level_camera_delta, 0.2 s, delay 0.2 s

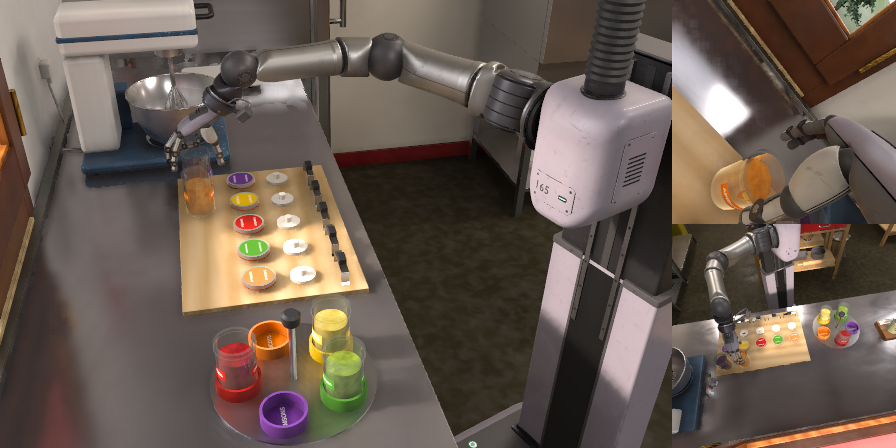R -271 663 1239, 0 100 0, -98 0 -20, 76, tips 13 -5 104, 20 84 105, 5 84 105, -8 34 55. Base. Camera 1658, 0 55 84, 100 0 0

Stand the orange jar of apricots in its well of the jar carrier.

R495501509500500500499t500500500i500500500m500500500r500500500 B500500500
